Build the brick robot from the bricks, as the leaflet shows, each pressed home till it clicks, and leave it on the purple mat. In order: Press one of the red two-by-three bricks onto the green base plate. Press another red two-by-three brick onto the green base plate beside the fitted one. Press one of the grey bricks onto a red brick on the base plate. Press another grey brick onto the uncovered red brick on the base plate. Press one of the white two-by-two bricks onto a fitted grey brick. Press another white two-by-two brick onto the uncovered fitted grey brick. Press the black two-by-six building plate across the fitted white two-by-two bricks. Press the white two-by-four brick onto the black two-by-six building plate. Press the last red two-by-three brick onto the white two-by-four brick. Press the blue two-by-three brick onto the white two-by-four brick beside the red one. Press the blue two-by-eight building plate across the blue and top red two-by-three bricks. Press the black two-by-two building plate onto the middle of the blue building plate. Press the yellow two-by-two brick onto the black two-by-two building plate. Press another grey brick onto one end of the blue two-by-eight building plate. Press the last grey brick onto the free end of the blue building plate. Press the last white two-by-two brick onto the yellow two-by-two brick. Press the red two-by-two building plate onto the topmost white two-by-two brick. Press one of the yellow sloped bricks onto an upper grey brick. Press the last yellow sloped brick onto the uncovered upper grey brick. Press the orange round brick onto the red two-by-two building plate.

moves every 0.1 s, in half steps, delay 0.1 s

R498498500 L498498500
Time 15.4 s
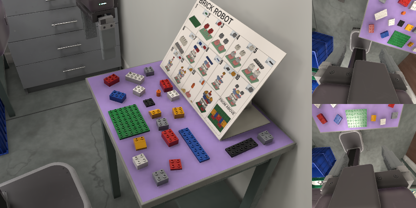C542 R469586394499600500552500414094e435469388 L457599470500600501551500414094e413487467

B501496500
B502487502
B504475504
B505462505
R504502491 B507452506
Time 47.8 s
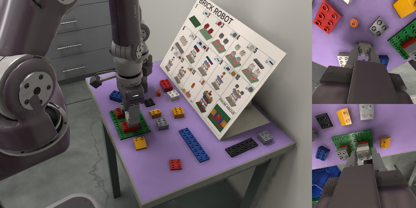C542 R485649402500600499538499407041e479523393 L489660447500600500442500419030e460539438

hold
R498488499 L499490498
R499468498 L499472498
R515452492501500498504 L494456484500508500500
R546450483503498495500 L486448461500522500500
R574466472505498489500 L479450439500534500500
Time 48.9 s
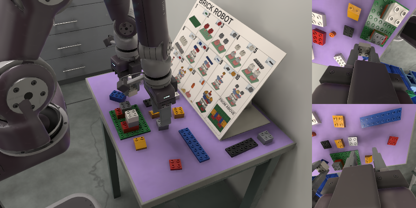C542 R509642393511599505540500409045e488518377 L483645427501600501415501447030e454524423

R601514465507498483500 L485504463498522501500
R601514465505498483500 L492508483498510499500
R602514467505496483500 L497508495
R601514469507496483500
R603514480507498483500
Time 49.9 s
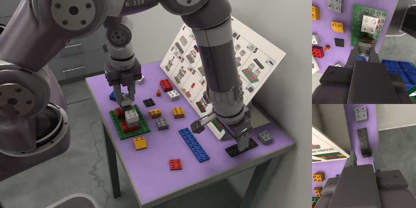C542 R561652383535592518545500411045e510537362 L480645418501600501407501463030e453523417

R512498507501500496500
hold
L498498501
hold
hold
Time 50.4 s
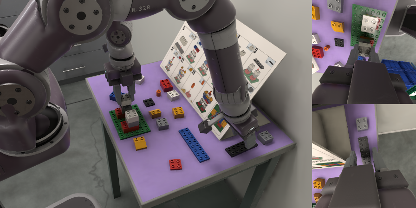C542 R565652385537591519545500411045e511538363 L480645418501600501407501463030e453523417

hold
hold
R496498499
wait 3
R498508499 L495506503
R500518500 L495512505
R500524500 L497510503
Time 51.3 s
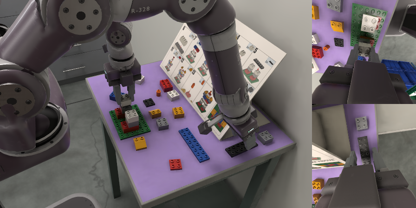C542 R565653385537591519545500411045e511539363 L480646418500600501407501463030e454524418

R499526502501500498500 L498506499
R498524501 L499502498
R496516499 L499502498
R496508499 L499502498
L499502498
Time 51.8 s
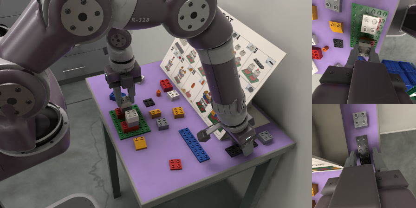C542 R565660385537591519545500411045e511546363 L480648418500600501407501463030e455525418

L498506499
R499498502500500500460 L498512501500500500500
R499498502500500500460 L498514501
R498498499500500500460 L497514503
L497514503
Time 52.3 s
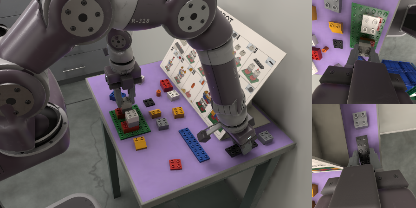C542 R565660385537591519545500411031e512547363 L480649418500600501407501463030e455526418

hold
L497508503
L496502501
L496500501
hold
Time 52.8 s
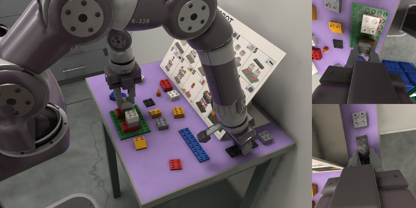C542 R565660385537591519545500411031e512547363 L480649418501600501407501463030e455526418

R496498501
hold
L498500501500500500511
hold
hold
hold
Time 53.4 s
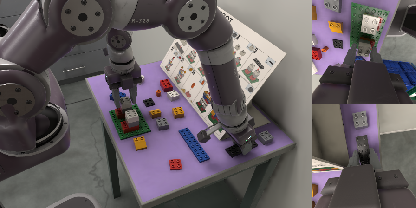C542 R565660385537591519545500411031e511547363 L480649418500600501407501463041e455526418

R498496499 L498494501
R496478499 L496478501
R491458495500496500500 L497460505500498500504
R474448474500482500500 L502454532500486500500
R450454456500468500500e489442458 L506462564500472500500
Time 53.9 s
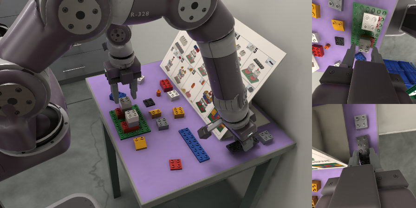C542 R564654384537591520548500412031e511542362 L480643419500600501408501461045e453523418

R425464461500456500500e478450457 L506488585500464500500
R406476481499448502500e473462468 L508514595500460500500e505506535
R398482510499448502500e472468488 L509528600500458500500e517528567
R396486532499450502500 L508532602500458500500e516534571
R401486546499450502500 L508530602500458500500e511536567
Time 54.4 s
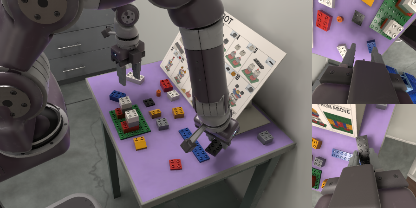C542 R543646379526591533579500439031e505530354 L482644443500600500427500432045e452523433

R400486550499452502500 L508530595502458499500e506538562
R400484550499452502500 L505524580502464499500e503532551
R400484550501452502500 L504518561502474499500e500526537
R402486550501454502500 L503510536502484499500e500518523
R400486548502454501500 L502506517e501510511
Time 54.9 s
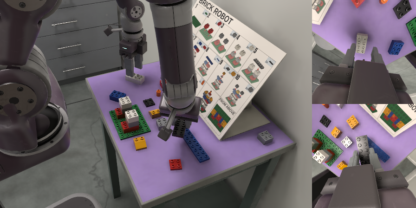C542 R518642392509591540598500478031e496523360 L484650464500600500451500413045e454532448

R400484548502452501500 Le501504504
R400484548501452502500 L498500501500498500500
R402486548499452502500 L498498499
R405488545499454502500
R420498537501462502500
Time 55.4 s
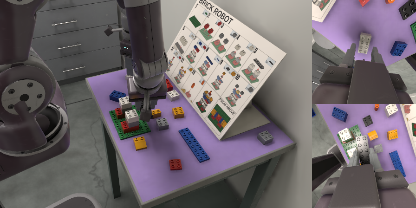C542 R492639405492591540598500521031e485519370 L485651465500600500453500412045e454533449

R441506526501472502500
R467510514502484501500
R486510505
hold
hold
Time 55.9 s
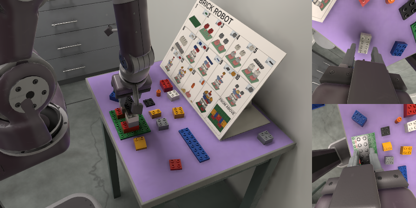C542 R482640410484591539593500537031e481520376 L485651465500600500453500412045e454533449

hold
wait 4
R498506499 L499510498
R499512498 L497520497
R499512498 L496530499
R498506499 L498532499
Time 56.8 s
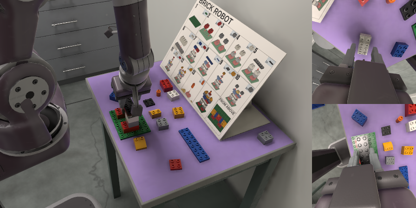C542 R482642410484591539593500537031e481522376 L484653465500600500453500412045e455535449

R498502501 L500526500
L498516499
R498500501 L498510499
R498502501
R498508499
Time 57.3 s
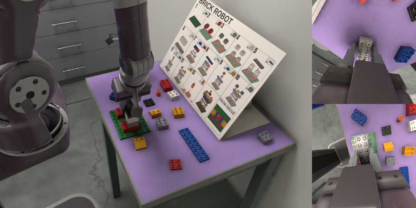C542 R482643410484591539593500537031e481523377 L484660465500600500453500412045e456540451

R499514498 L498498499500500500460
R499520498 L498500499500500500460
R499522498 L500500500500500500464
R499522498
R499518498
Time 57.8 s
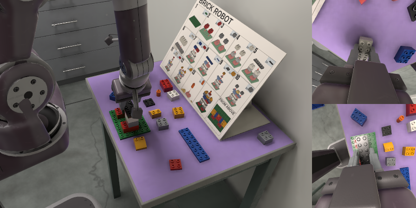C542 R482644410484591540593500537031e482524377 L484660465500600500453500412030e457540451

R499508498
R499500498
R499498498
hold
hold
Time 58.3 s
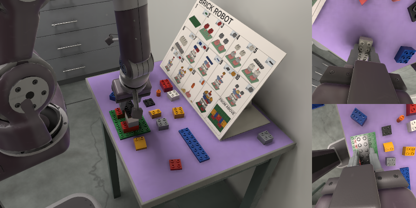C542 R482644410484591539593500537031e482524377 L484660465500600500453500412030e456540451

R499498498498500499511
hold
hold
hold
R498496499 L499496498
R499478498 L499480498
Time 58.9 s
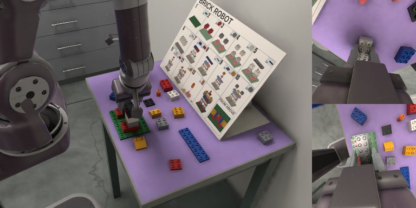C542 R482644410484591538593500537042e481523377 L484660465500600500453500412030e456540451

R504462493499500498504 L499458496
R526466465490502491500 L497438474500510500500
R551482435481504485500 L496432447500520500500
R565502420478506482500 L498446423500528500500
R570516415475506479500 L498462408500532500500
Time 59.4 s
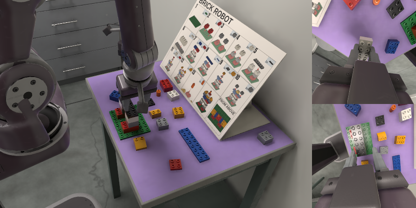C542 R490637401493595531593496535046e481516372 L484647458501600501445501417030e453530445

R568522415475506479500 L495474403499536502500
R565520418475506479500 L495476401499538502500
R554516430478506482500 L495478401498538501500
R541512447481504485500 L494478399498536501500
R525506467488502491500 L494478399498536499500
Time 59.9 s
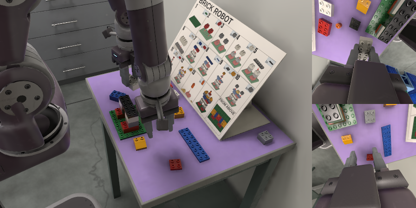C542 R506643381510599511594487533046e485518365 L484640432500600501421501439030e452521428

R511502482493502494500 L495482403498536499500
R504500493 L495492420498530501500
L495502441498522501500
L498508468498514499500
L499510487
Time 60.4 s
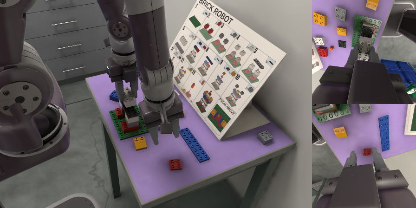C542 R509643377513599507593485532046e485519364 L483638411500600501407500462030e451518414

hold
hold
hold
L498506501
L497512503
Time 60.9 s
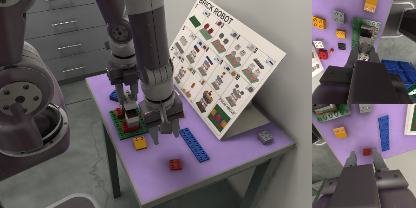C542 R509643377513599507593485532046e485519364 L483639410501600500407501463030e451519413

L499510502
L500506500
hold
L497500497
hold
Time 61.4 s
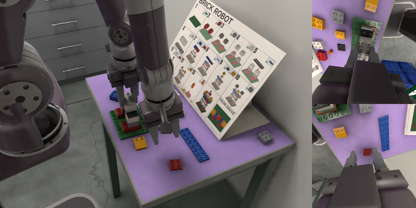C542 R509643377513599507593485532046e485519364 L483641411501600500407501463030e452521413

L499502498
L498510499
L498516501
L498522501
L498524501
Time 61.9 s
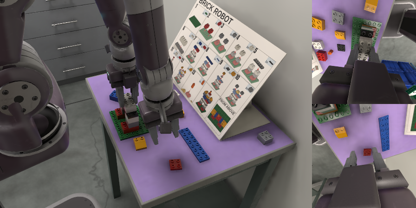C542 R509643377513599507593485532046e485519364 L483642410501600500407501463030e453521413

L498522501
L498520501
L498512501
L498502501
hold
L498500501
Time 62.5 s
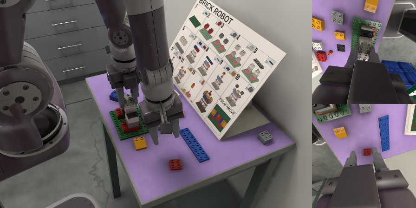C542 R509643377513599507594485532046e485520364 L483642410501600500407501463030e453522413

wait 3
L496500501500500500511
hold
L498500501
hold
R497498503 L498494499
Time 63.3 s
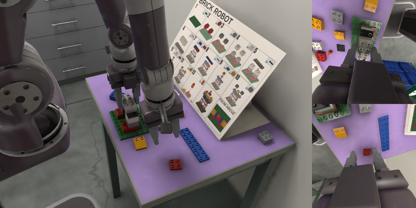C542 R509643377513599507593485532046e485519364 L483642411501600500407501463041e453522413

R499502520 L498476499
R499504543499500502500 L493460504500496500504
R500506570497500503500 L472462528500476500500
R501506587497500505500 L451478551500460500500
R499506574 L452498549500462500500
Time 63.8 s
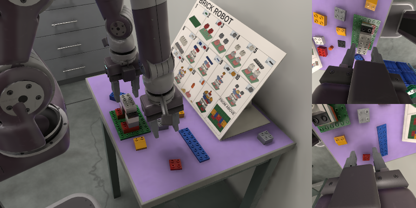C542 R510644386512599506594487532046e488520372 L481636413501600500410501457045e449517415

R499506551 L464512536500470500500
R502502540502500501500 L470516525502476501500
R503500536 L471516523502478501500
R503502536499500502500 L472518526500478500500
R503504557497500503500e492516529 L460528541500468500500e506516533
